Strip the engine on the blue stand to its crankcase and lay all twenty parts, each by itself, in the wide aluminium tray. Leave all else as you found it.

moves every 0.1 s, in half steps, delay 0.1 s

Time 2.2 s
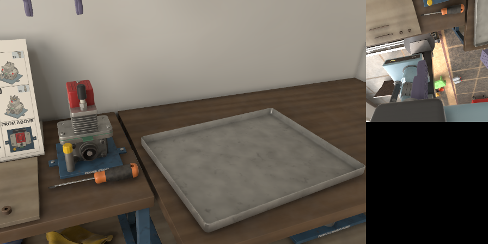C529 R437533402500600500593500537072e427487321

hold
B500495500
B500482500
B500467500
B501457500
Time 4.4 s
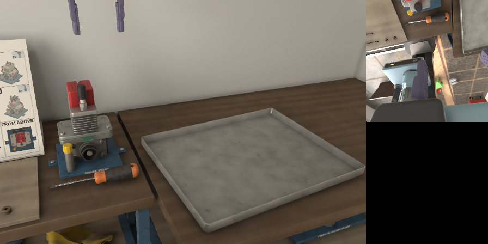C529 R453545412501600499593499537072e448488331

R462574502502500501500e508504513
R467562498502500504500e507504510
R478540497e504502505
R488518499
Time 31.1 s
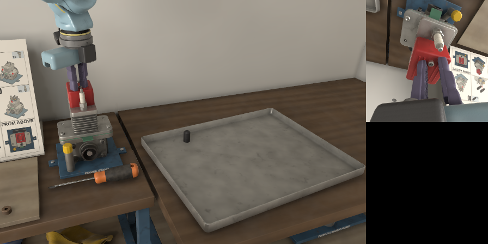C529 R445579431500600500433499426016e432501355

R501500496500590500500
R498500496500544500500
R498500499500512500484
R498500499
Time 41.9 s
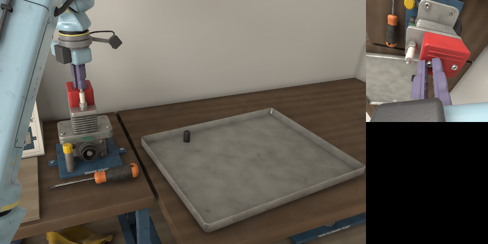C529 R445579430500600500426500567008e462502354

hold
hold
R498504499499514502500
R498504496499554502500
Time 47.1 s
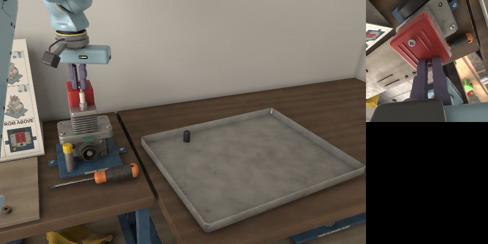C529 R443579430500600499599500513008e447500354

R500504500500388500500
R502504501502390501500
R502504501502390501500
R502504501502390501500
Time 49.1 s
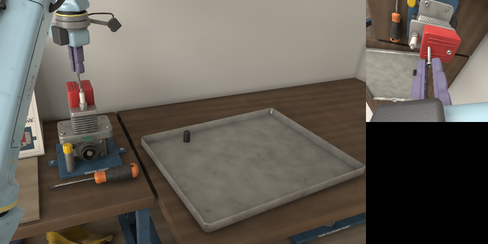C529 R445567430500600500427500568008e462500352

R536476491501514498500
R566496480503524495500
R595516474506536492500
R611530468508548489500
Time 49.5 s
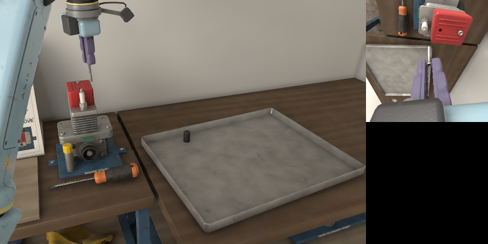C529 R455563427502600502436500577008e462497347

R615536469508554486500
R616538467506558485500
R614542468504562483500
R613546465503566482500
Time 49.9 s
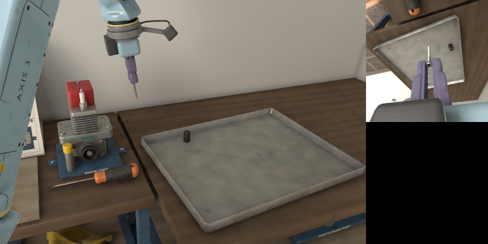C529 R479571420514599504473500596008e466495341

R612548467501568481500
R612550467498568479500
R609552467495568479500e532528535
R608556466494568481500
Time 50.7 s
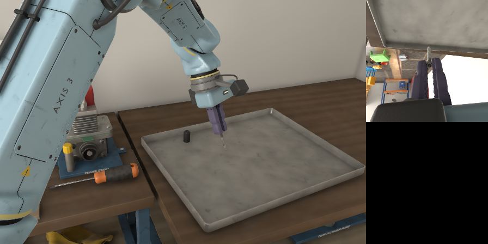C529 R527594406529591472567501574008e478507354

R582578482490548490500
R566580490490540493500
R535572503493526495500
R509560511500512500500
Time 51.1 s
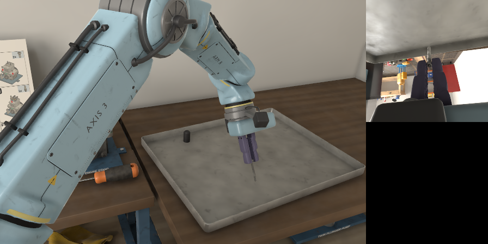C529 R543611402523587456588501548008e489524365

R492542519517504507500
R488532524531502515500
R489530522542500520500
R491536520545498522500
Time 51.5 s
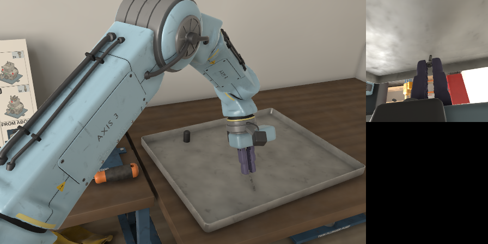C529 R541620407515594469590500544008e494529366

R492530514538500519500
R494520508527500514500
R497512505517500507500
hold
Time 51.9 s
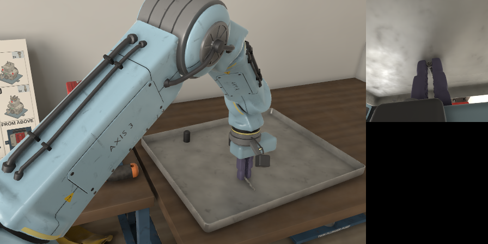C529 R540625409503600492589501545008e502527358

hold
R500500500499500502510
R500500500500500500507
R500500500500500500500
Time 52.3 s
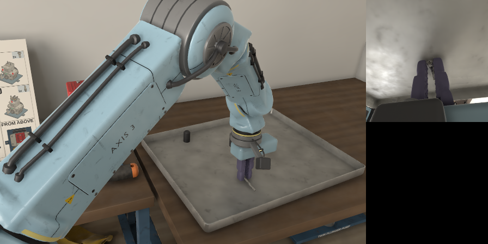C529 R540625409503600494590501545014e503527357

hold
hold
hold
R498488499
R496472499500504500500
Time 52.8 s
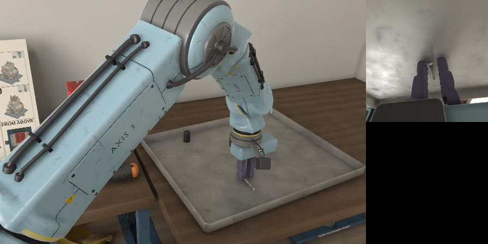C529 R540625409503600494590500545015e503527357

R486442502500524500500
R475420507502544501500e468458487
R452406515503562500500e452450488
R437412519500576500500
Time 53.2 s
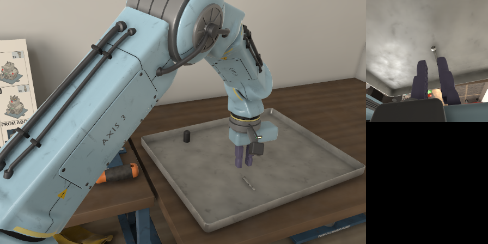C529 R537614410501600494596500529015e498520354

R423422526500582500500
R420432526502584501500
R417440527502586501500
R418450525501586498500
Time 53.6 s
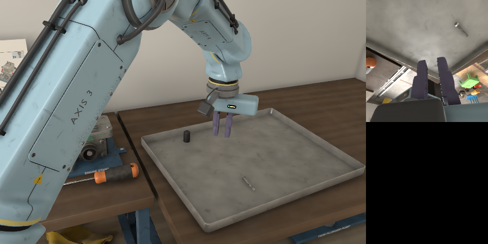C529 R519595415498600495593500463015e481509354

R417456527501586498500
R417458527500586500500
R420464526500586500500
R419466528501586498500
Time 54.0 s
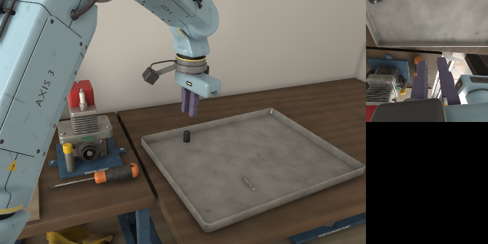C529 R504586420497600498558500418015e470504354

R417466527501586498500
R414468527500588500500
R414472527500586500500
R411474528498586499500
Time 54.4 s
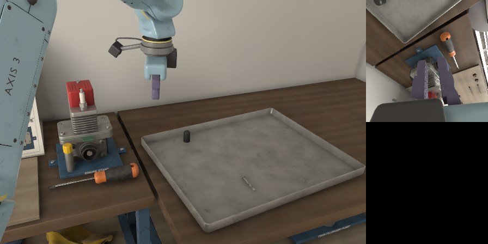C529 R486579426497600500497500400015e456501355

R406474529498586499500e444498507
R402478531498586499500
R399480531498584499500
R392486534498580499500
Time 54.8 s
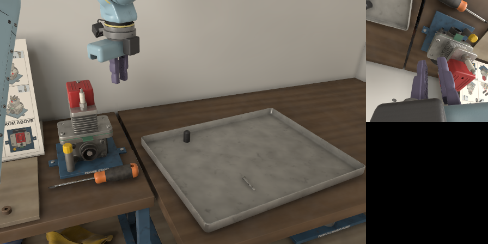C529 R466574432499600501437500422015e444501356

R401494533500568500500
R418506525500552500500
R452522515500532500500
R477534505500516500500
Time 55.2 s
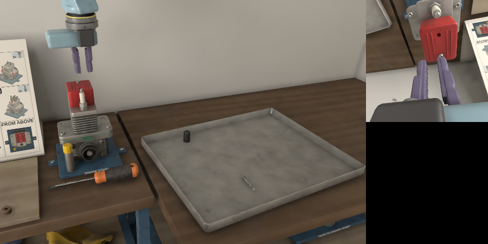C529 R445572439500600500408500462015e431505360

R496532502
R497524500
R500512500
hold
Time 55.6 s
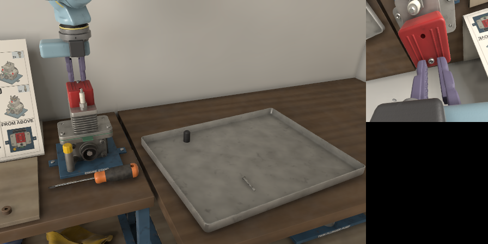C529 R442579440500600500405500469015e428507362

hold
hold
R497500500
R494502498500500500485
hold
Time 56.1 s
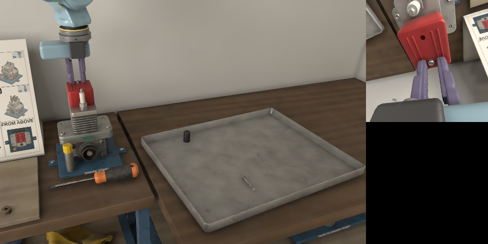C529 R441579440500600500405500468013e428507361

hold
R498500499
hold
hold
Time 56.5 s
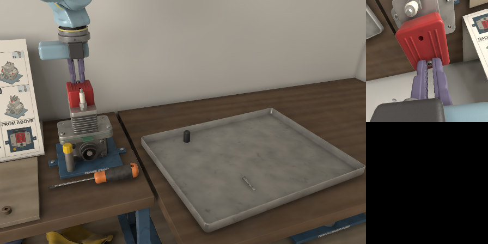C529 R441579439500600500405500469008e428507361

R498500499500492500500
R499500502500452500500
R498500503500410500500
R496500502500388500500
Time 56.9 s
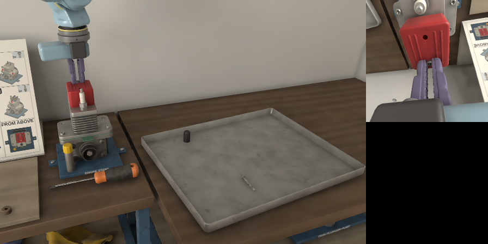C529 R441579440500600500415500447007e429506361

R496500502500386500500
R496502502500390500500
R496502502500388500500
R496502502500390500500
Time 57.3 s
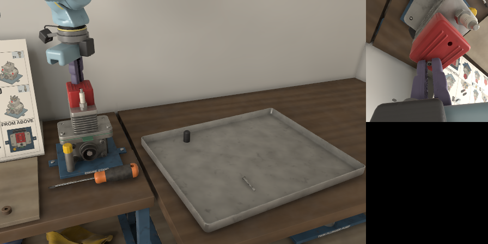C529 R440579440500600500483500401007e435505361

R497502500500392500500e532498500
R496502499501388498500
R496502499501388498500
R496502499500388500500
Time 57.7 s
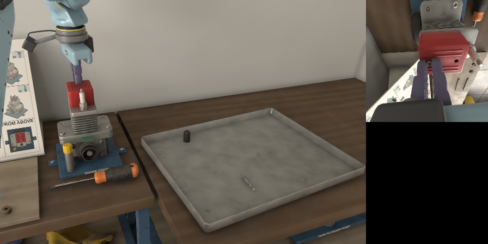C529 R440579440500600500561500421007e441505361

R498502499500390500500
R498502499500390500500
R498502499500390500500
R498504499502388501500
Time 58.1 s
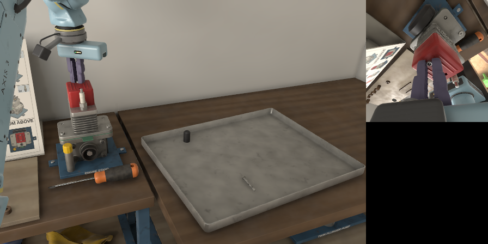C529 R439579439500600499600500491007e446505361

R498504499502388501500
R498504499502392501500e532504500
R500504500500392500500
R500504500500392500500
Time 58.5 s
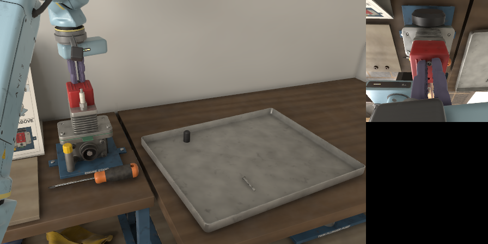C529 R440579438500600500567500574007e454505361

R500504500500394503500
R500504500500394503500
R500504500499396502500
R500504500500394500500
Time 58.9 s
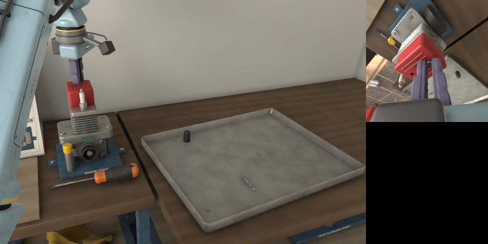C529 R440579438500600500504500600007e457506361

R502504501499394502500
R502506501499392502500
R500506500499420502500e525512506
R498506499499460502500
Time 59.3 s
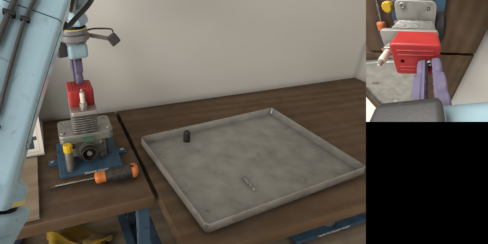C529 R441579438500600500433500574007e462508362

R498506499499490502500
hold
hold
R500500500500500500500
hold
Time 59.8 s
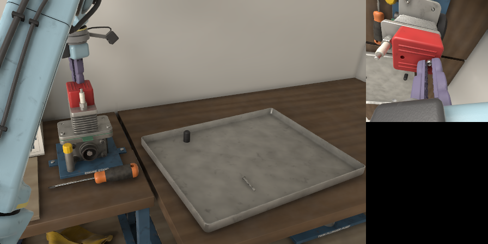C529 R441579439500600500426500567007e464509362

hold
hold
R500500500500502500510
R500500500500500500508
R500500500500500500500
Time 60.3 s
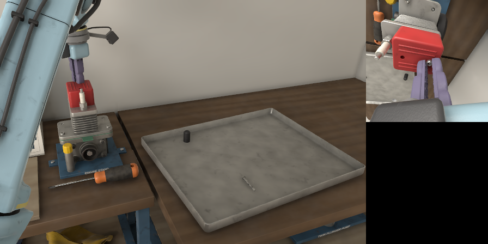C529 R441578438500600501426500568011e464509362

hold
R498502499500516500500
R498504496499556502500
R496506495499588502500
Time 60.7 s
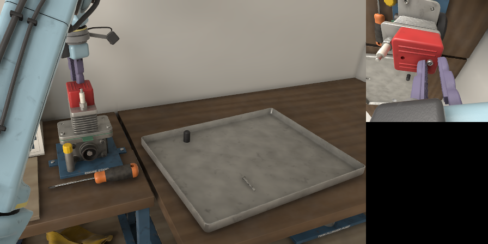C529 R441579438500600500440500580016e463508362

R495506494500600500500
R495502497500604500500
R494502498498604499500
R493502500498606499500
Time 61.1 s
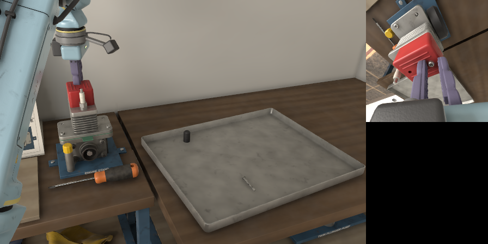C529 R440579437499600500502500600016e459506361

R493502503500606500500
R498502503500606500500e480498501
R498502503500606500500
R497502505500608500500
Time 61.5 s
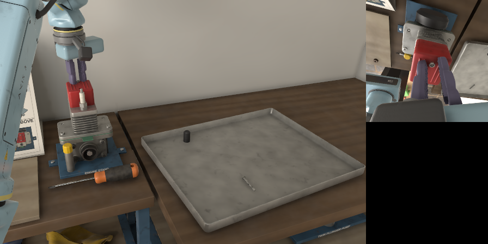C529 R439579438500600500573500568016e453505361

R498502506500610500500
R497502508500610500500
R500502507500610500500
R500500507499610502500
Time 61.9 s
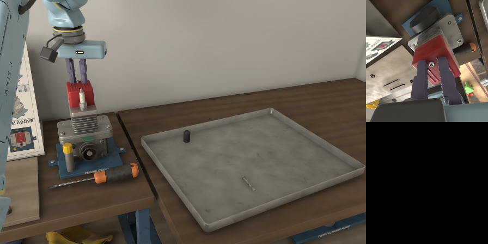C529 R439579439500600501600500493016e448505361

R501500506499610502500
R504500505500610500500
R505500503500608500500e482502504
R505500503500610500500
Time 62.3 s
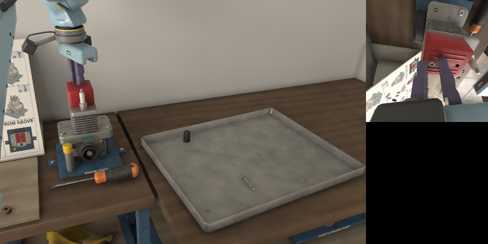C529 R439579440500600500562500422016e442505361

R506500502499612502500
R504500501499610502500
R507500500500610500500
R507500497500612500500
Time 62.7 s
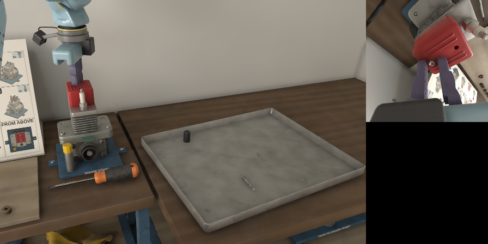C529 R441579441500600500474500403016e436506362

R505500496500614500500
R505500496500614500500
R503500495500612500500
R501500496500578500500
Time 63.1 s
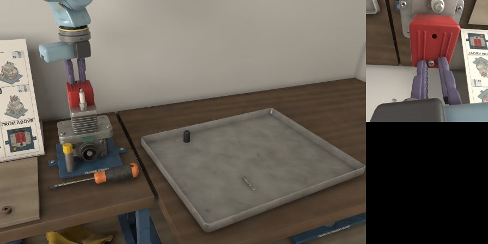C529 R442579440500600500415500447016e431507362

R497500498500530500485
R497500498500506500500
hold
R498500499
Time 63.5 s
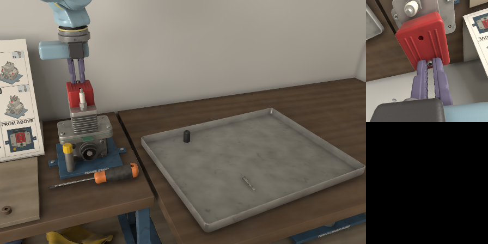C529 R441579440500600500405500469008e427507361

hold
hold
R498500499500496500500
R499500502500460500500e520496499
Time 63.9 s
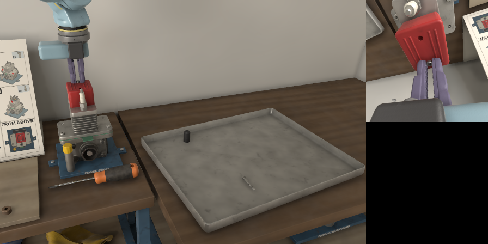C529 R441579439500600500405500469008e427507361

R499500502500414500500
R496500502500390500500
R496502502500388500500
R496502502500388500500
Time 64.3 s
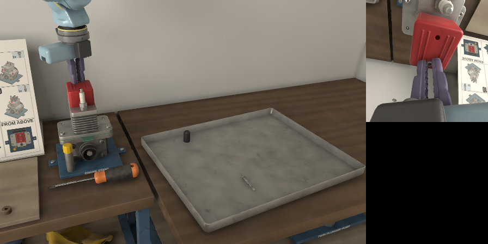C529 R441579440500600500441500419008e432506361

R496502502500388500500
R497502500500390500500
R497502500500392500500
R497502500500388500500
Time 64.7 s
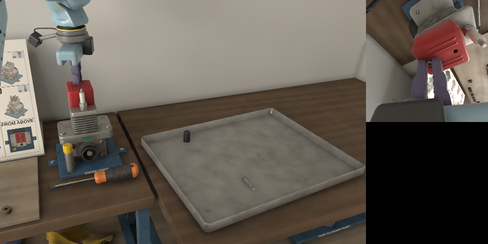C529 R440579440500600500519500402008e438505361

R497502500500388500500
R498502499500388500500
R498502499501390498500
R498502499501390498500
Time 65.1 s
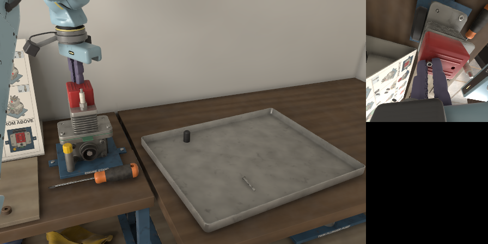C529 R439579439500600500591500458008e445505361

R498502499500390500500e532502500
R498502499500388500500
R500504500502390501500
R500504500502390501500
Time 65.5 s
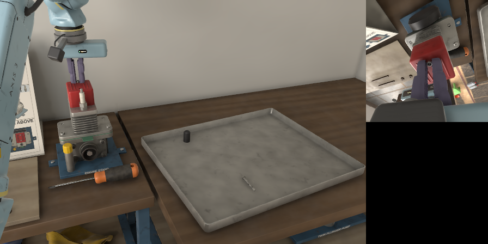C529 R439579439500600499596500527008e449505361

R500504500500390500500
R500504500500392500500
R500504500500394503500
R500504500500396503500
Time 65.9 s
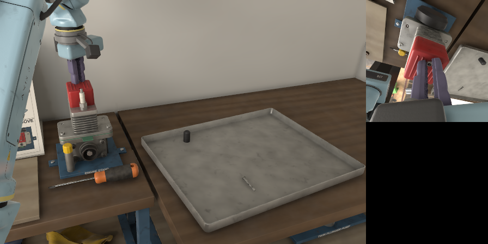C529 R440579438500600500546500589008e454506361

R500504500500394500500
R500504500500394500500
R502504501499394502500e531512508
R502504501499392502500
